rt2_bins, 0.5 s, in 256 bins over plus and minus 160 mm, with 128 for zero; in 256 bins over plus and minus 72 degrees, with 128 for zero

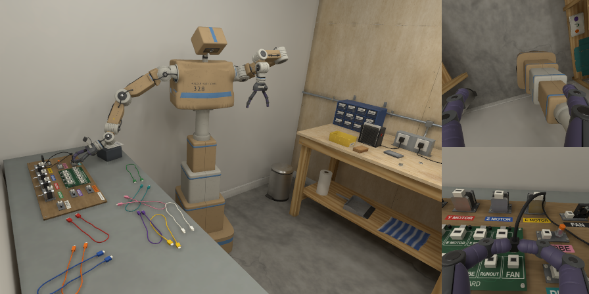R 213 -848 70, 22 -88 -42, -97 -25 0, 6, tips 0 -13 130, 0 10 131. L 314 262 378, 0 0 -100, 0 -100 0, 126, tips 0 75 146, 0 -74 147. Base. Camera 1877 -657 814, -85 37 -38, 38 92 6

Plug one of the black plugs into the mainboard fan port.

0 128 128 127 128 128 128 255 128 124 131 128 135 134 128 128 128 128 128 128 0 128 128 128 128 128 128 128 128 128
